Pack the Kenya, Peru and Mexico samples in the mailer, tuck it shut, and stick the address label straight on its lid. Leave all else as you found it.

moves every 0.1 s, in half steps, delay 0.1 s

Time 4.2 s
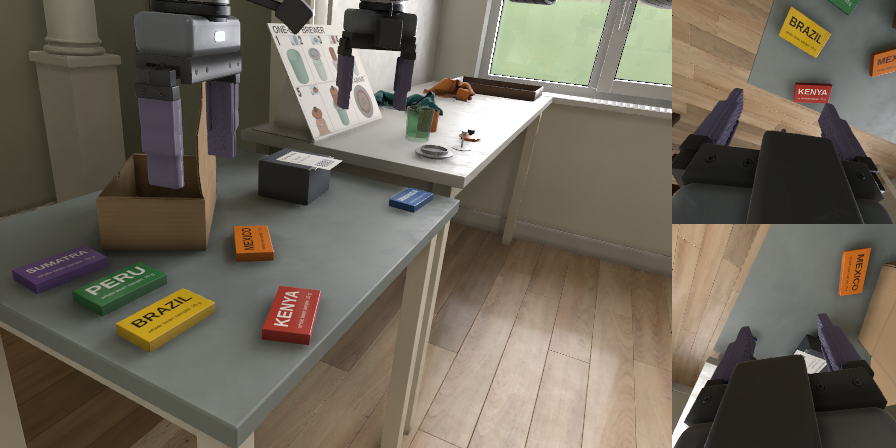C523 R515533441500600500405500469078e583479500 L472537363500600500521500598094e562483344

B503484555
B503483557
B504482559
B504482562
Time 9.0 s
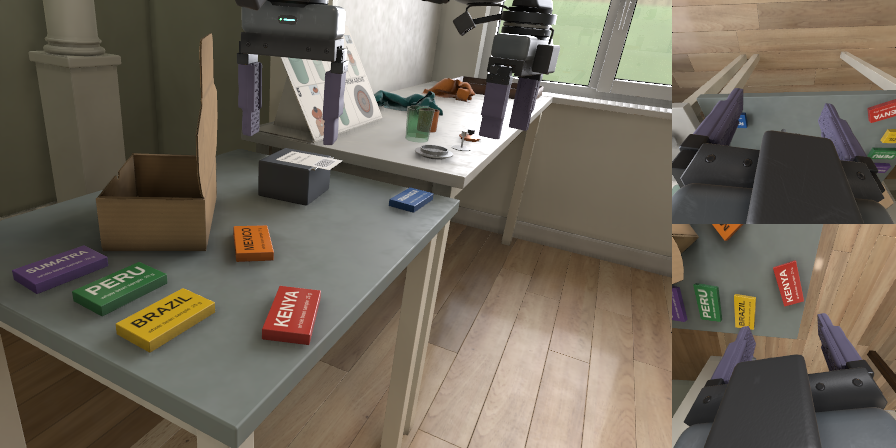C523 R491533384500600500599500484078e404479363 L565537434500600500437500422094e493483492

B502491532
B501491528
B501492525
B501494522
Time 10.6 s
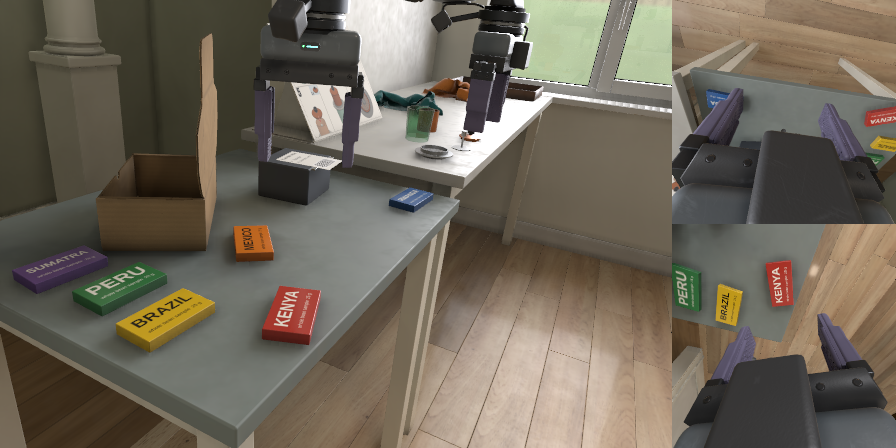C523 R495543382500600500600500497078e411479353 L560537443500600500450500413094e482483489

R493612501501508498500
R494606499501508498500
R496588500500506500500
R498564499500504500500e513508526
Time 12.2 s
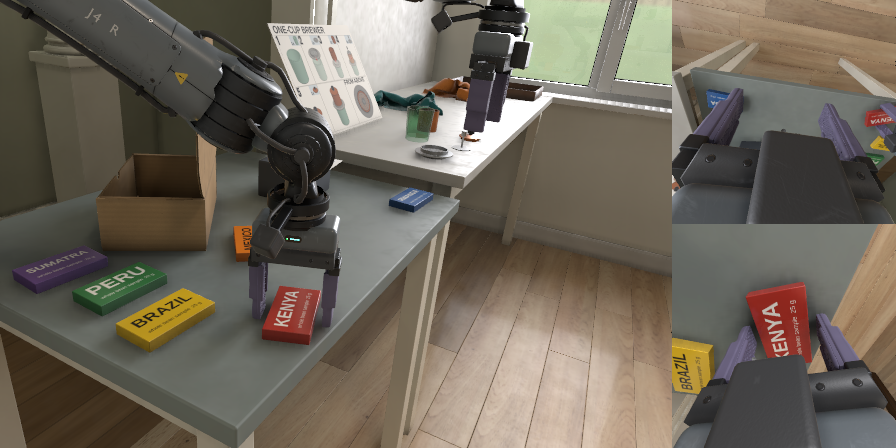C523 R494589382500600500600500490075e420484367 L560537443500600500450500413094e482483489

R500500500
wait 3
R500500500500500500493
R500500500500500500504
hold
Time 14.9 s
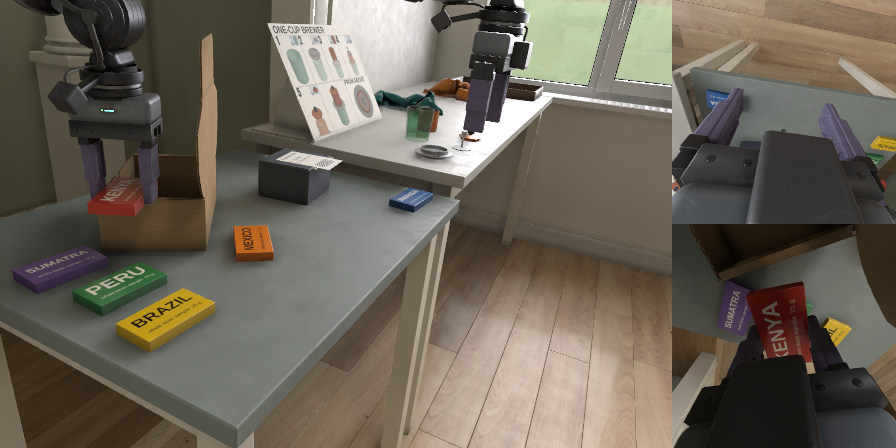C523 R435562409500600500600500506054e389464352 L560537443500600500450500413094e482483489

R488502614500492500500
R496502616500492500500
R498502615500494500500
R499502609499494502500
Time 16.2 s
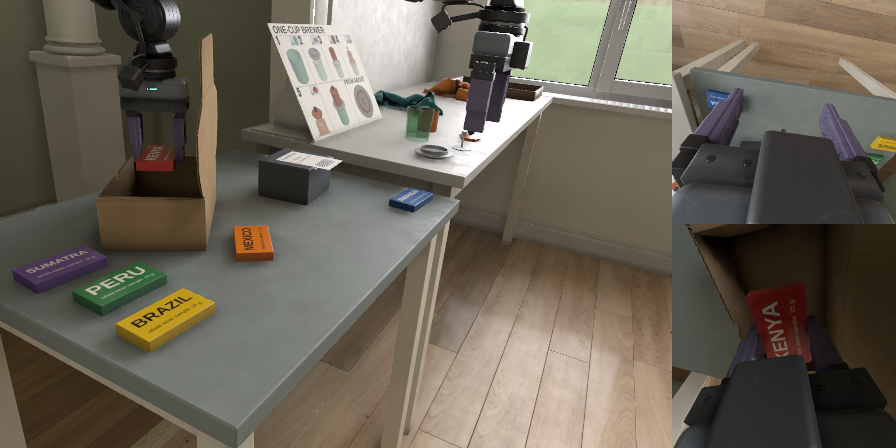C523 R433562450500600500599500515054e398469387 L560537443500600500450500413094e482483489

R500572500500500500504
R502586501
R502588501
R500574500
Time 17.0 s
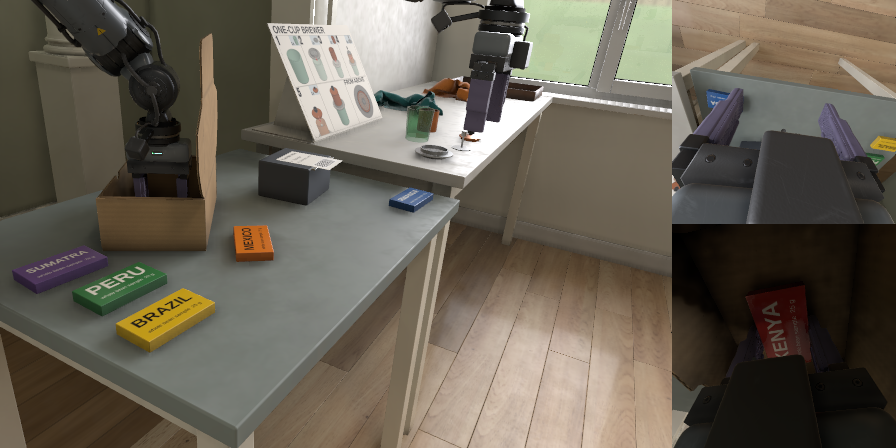C523 R433588450500600500599500515061e407474392 L560537443500600500450500413094e482483489

hold
hold
hold
hold
R500464500
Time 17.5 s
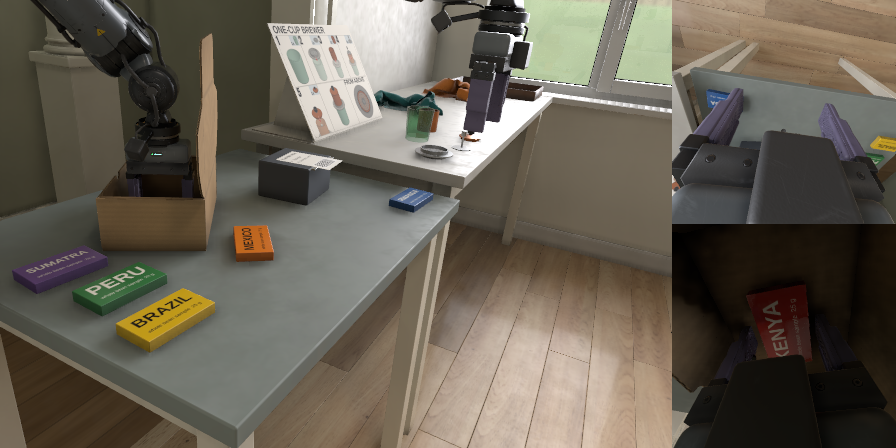C523 R433588450500600500599500515073e407474392 L560537443500600500450500413094e482483489

R500424500
R497398496
R501390482500502500500
R504408447500516500500
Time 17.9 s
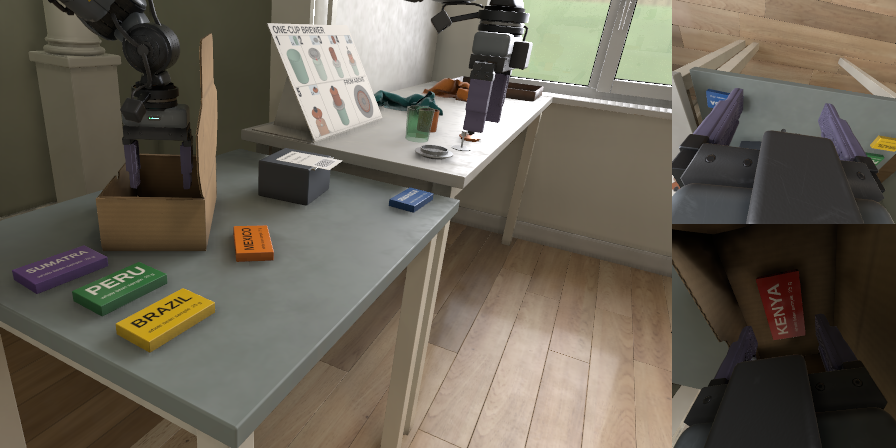C523 R433567448500600501599500515073e398470386 L560537443500600500450500413094e482483489

R505438407498532499503
R507470383498536499500
R508494377498536499500
R510516378498538499500
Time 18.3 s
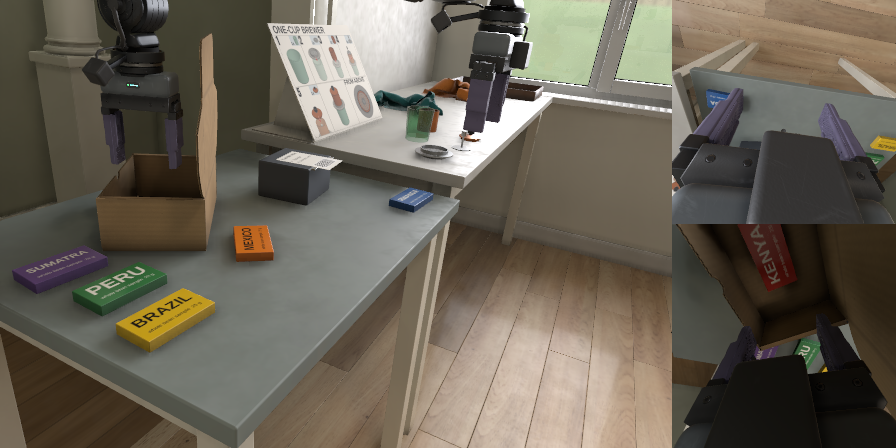C523 R434559425500600500599500489076e390466368 L560537443500600500450500413094e482483489

R510534382500542500500
R508548386500542500500
R507552392500540500500
R506546414500534500503
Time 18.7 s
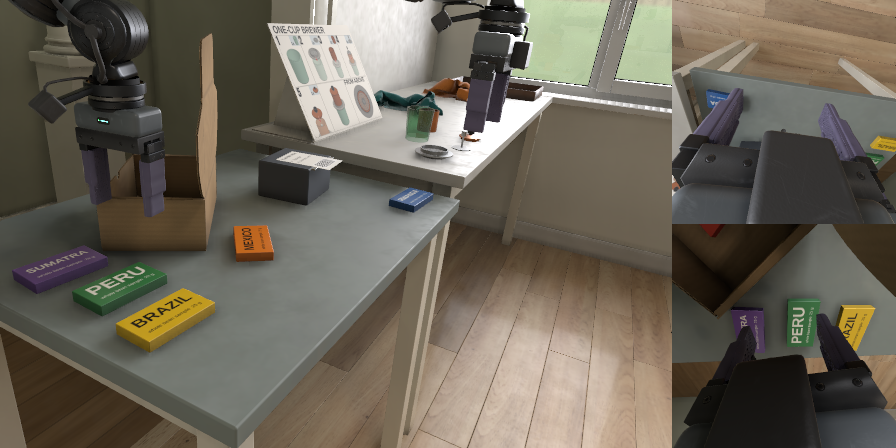C523 R436568400500600500591500459076e386460352 L560537443500600500450500413094e482483489

R504536438500524500500
R502520467500512500500
R500506488500504500500
hold
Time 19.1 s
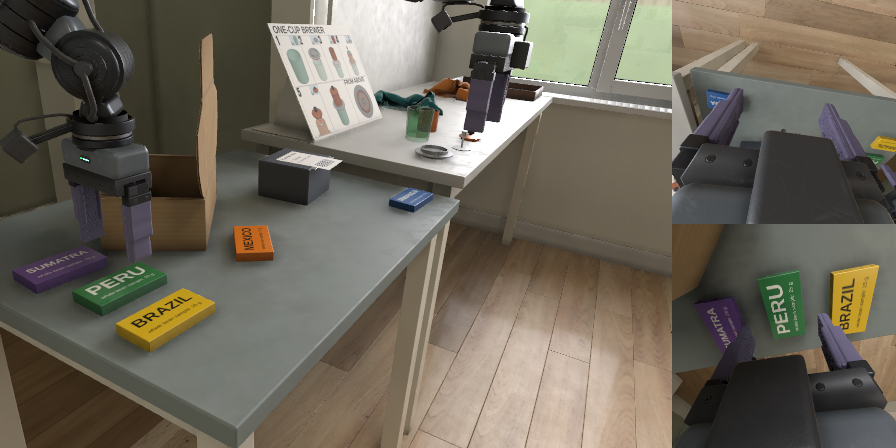C523 R437573391500600500586500448079e386459349 L560537443500600500450500413094e482483489

hold
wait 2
R502534501500500500497
R504566502
R506570501
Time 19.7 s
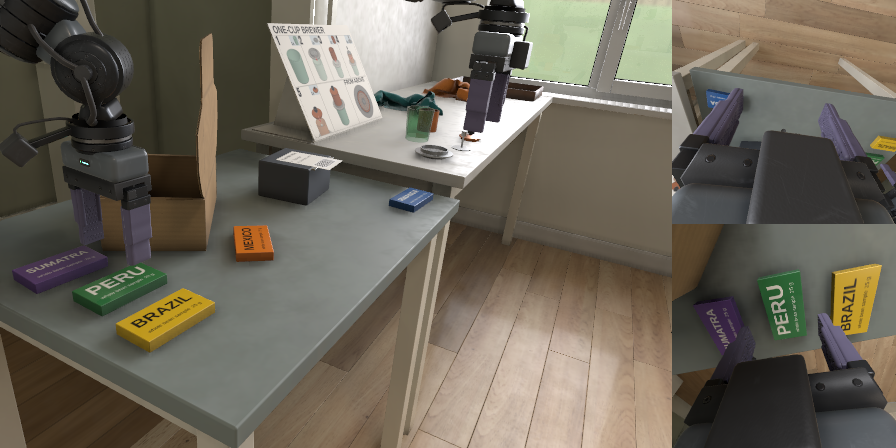C523 R437579391500600500586500448079e388463352 L560537443500600500450500413094e482483489

R502556501
R498532499
hold
R501500498
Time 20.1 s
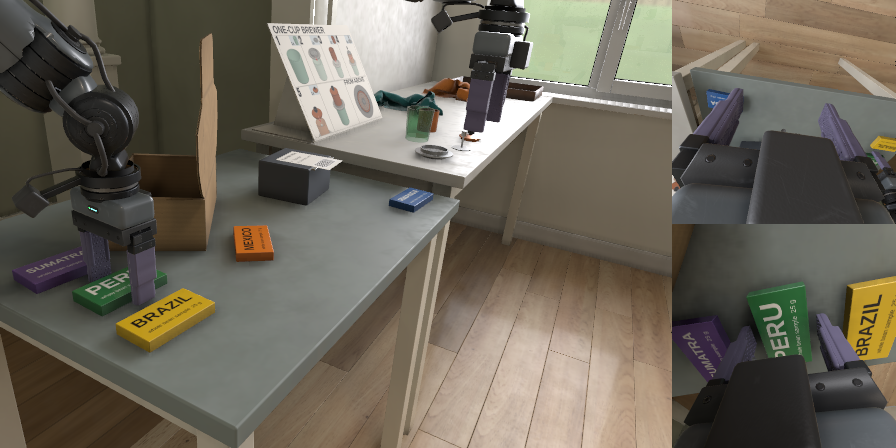C523 R437589391500600500586500448076e391466355 L560537443500600500450500413094e482483489

R501500498500500500474
hold
hold
hold
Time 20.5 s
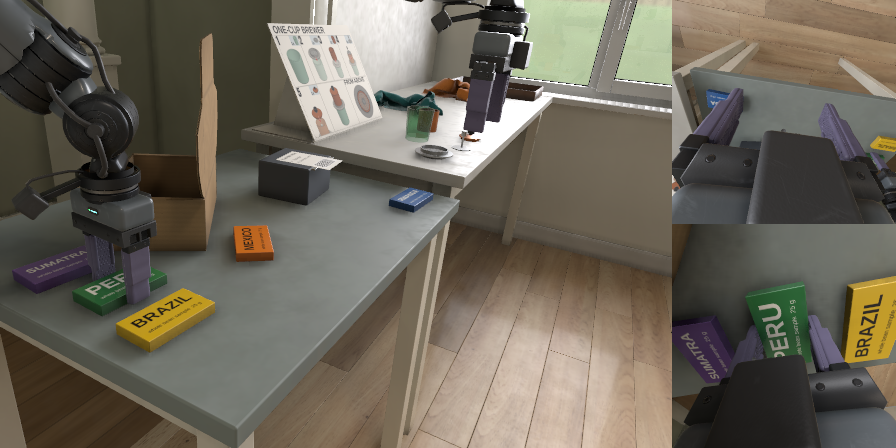C523 R437589391500600500586500448055e391466355 L560537443500600500450500413094e482483489

hold
R500500500500500500493
R500500500500500500504
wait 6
R500466500500500500490
R499428502
R496406507
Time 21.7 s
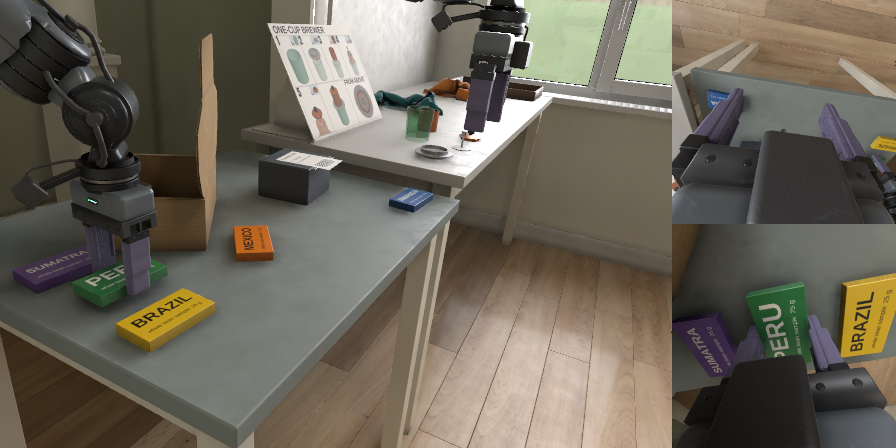C523 R437581391500600500586500448055e388463352 L560537443500600500450500413094e482483489

R497398521500496500500
R497412555500482500500
R494438586500470500500e502514538
R491470607500462500500e513530569
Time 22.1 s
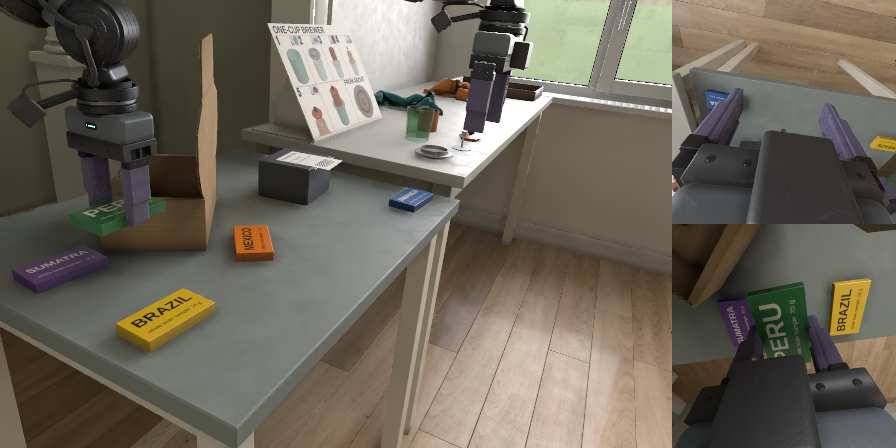C523 R437562402500600501591500459054e385460352 L560537443500600500450500413094e482483489

R490492618498460499500
R492502619498460499500
R491504616499460502500
R492504614500462500500
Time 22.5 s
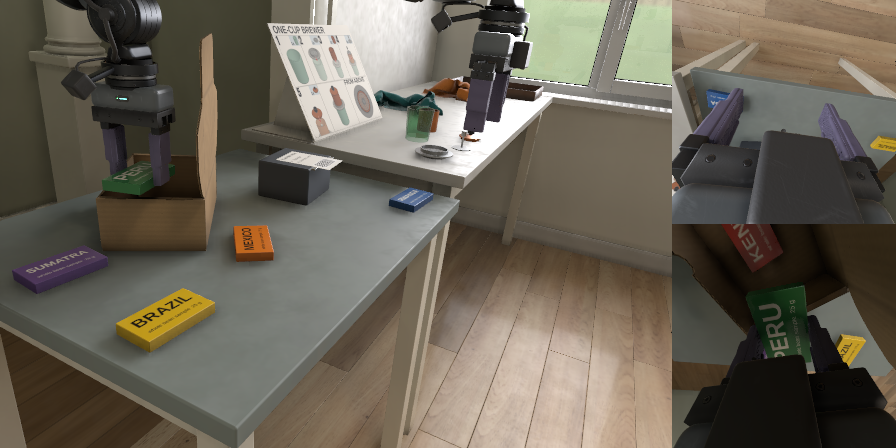C523 R434562428500600500599500490054e391467371 L560537443500600500450500413094e482483489

R492502610500462500500
R493502592502468501500
R495502568502478501500
R497500535500488500500
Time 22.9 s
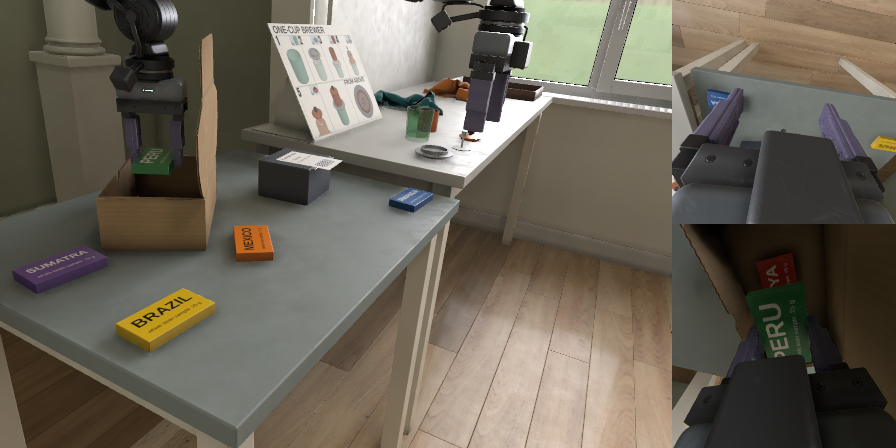C523 R433562448500600500599500514054e398470386 L560537443500600500450500413094e482483489

hold
hold
hold
R500532500
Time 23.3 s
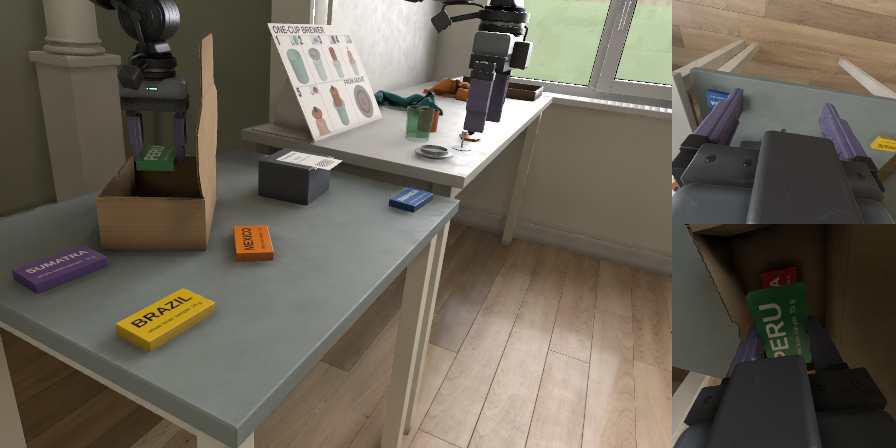C523 R433562450500600500599500515054e398470387 L560537443500600500450500413094e482483489

R500562500500500500504
R501574498
R500572500
R500562500
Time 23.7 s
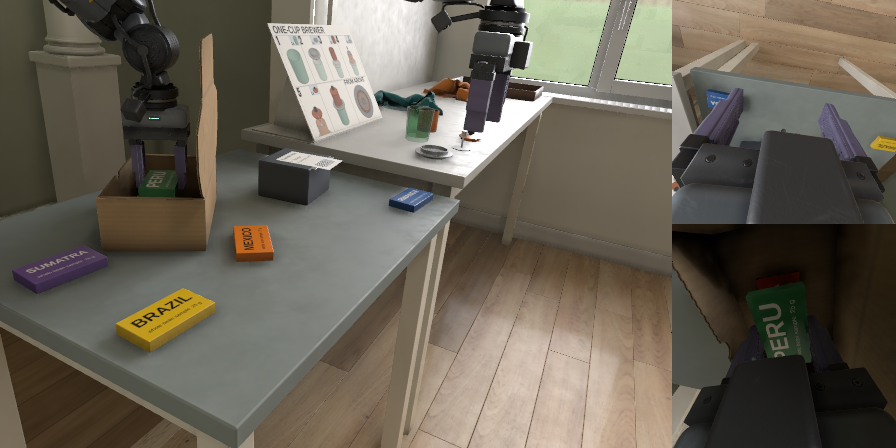C523 R433578450500600499599500515054e403472389 L560537443500600500450500413094e482483489

R500546500502502501500
R500524500
R500506500500500500518
hold
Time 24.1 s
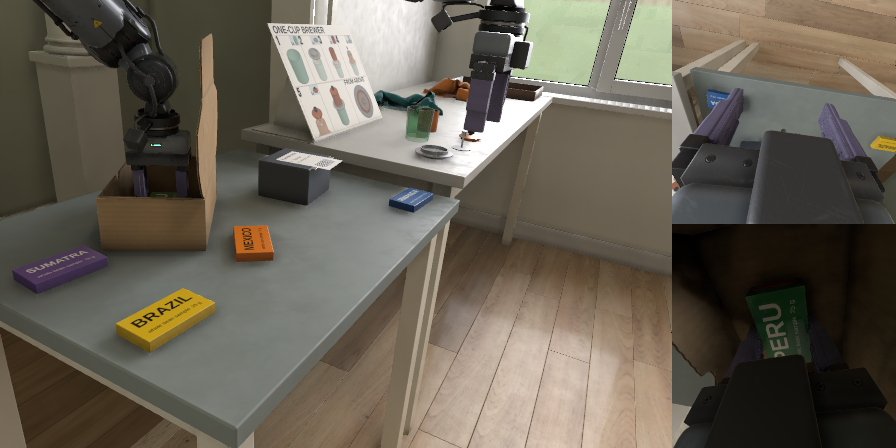C523 R433584450500600500599500515069e405473391 L560537443500600500450500413094e482483489

hold
R500500500
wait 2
R500464500
R501428498
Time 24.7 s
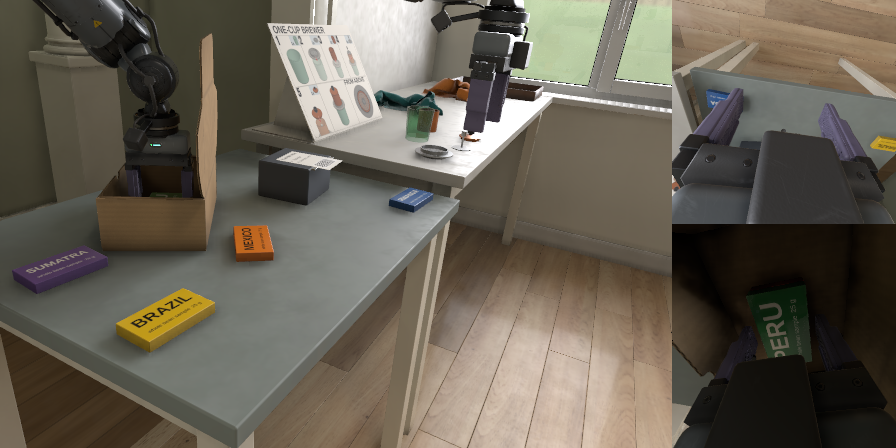C523 R433583450500600500599500515073e404473390 L560537443500600500450500413094e482483489

R501408487
R506406469502500501500
R510440432504498502500
R515482399504498500500
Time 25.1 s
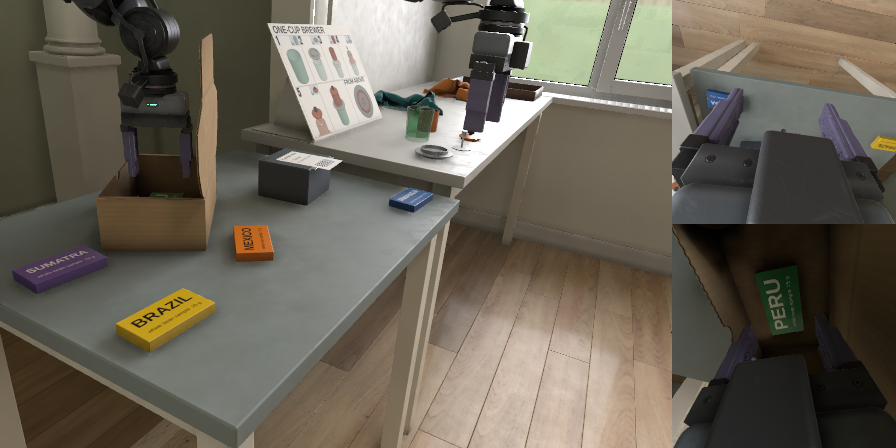C523 R434564445499600502599500515073e396470379 L560537443500600500450500413094e482483489

R522502382504498500500
R522508382504498500500
R522510385504498500500
R521510384506498501503
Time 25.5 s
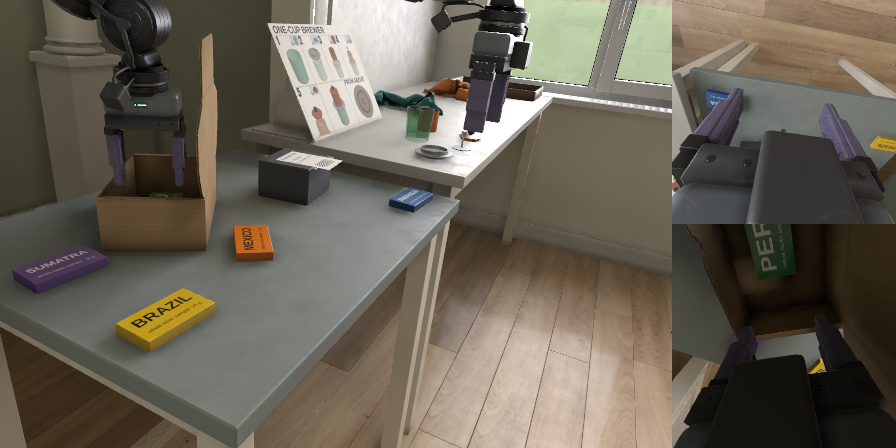C523 R438564419499600505599500517073e392467356 L560537443500600500450500413094e482483489

R524510385506498501500
R531510389507498499500
R547510398509498500500
R563508407508498502500
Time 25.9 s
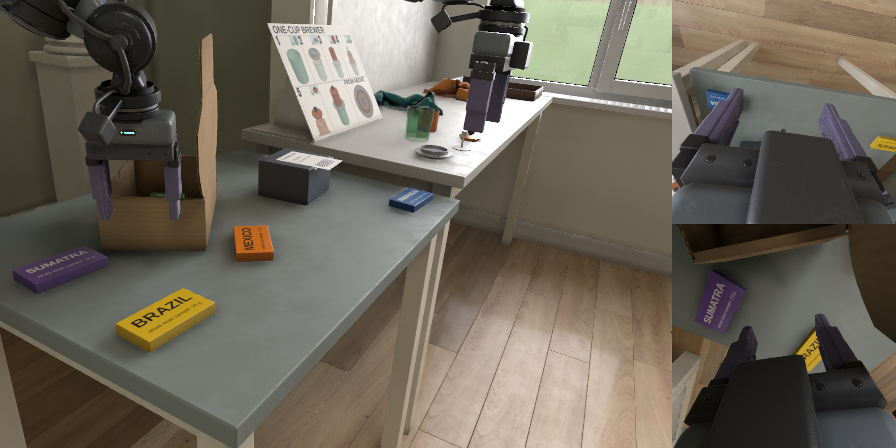C523 R445566394498600510598500518073e390460340 L560537443500600500450500413094e482483489

R585506437508498502500
R602504476508498502500
R602506522508498502500
R591508559506496501500e558564568
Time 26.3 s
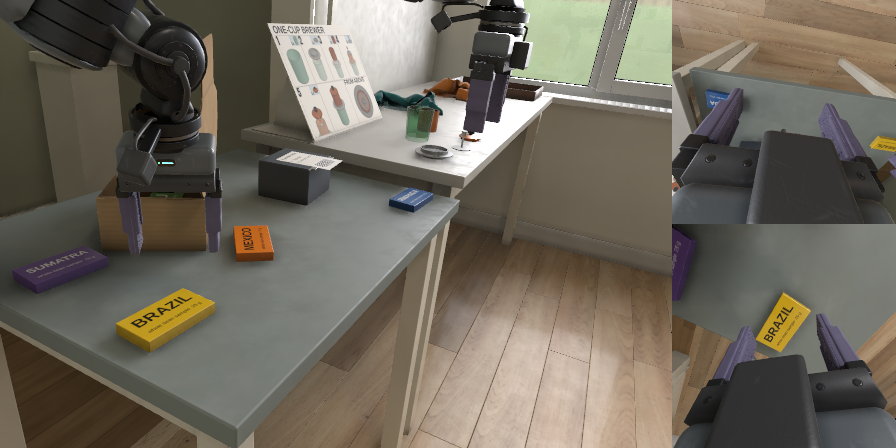C523 R465568383497599515598500519076e398469346 L560537443500600500450500413094e482483489

R562512591506496501500
R535514611508498502500
R512516616508498502500
R499516614506498501503
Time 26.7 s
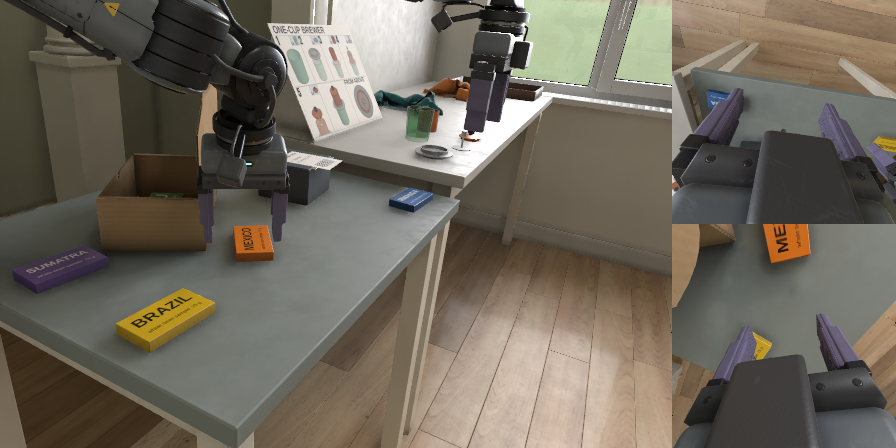C523 R477570404495598520598501521076e409479357 L560537443500600500450500413094e482483489

R493514592504498500500
R493510567
R494504536503500499500
hold
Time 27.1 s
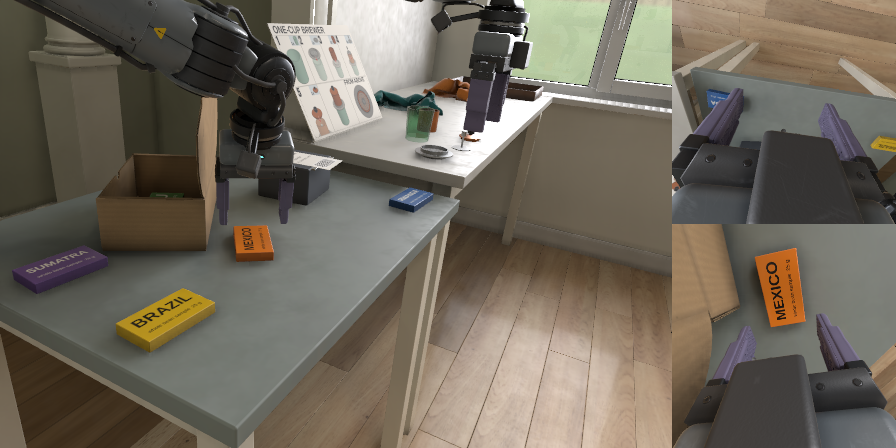C523 R475573423494597523597500523079e414482359 L560537443500600500450500413094e482483489

R498500499
hold
hold
hold
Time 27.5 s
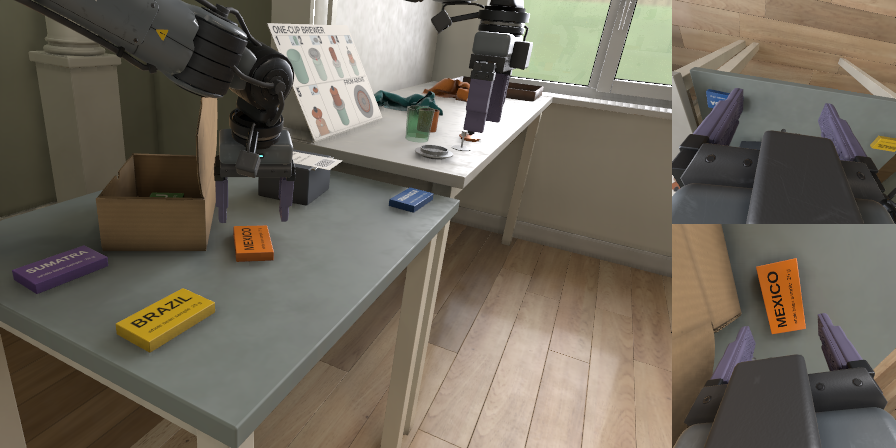C523 R475573423495597524597500522079e414481359 L560537443500600500450500413094e482483489

hold
R499532506500500500497
R497564514
R500568516e530512524
R499556513
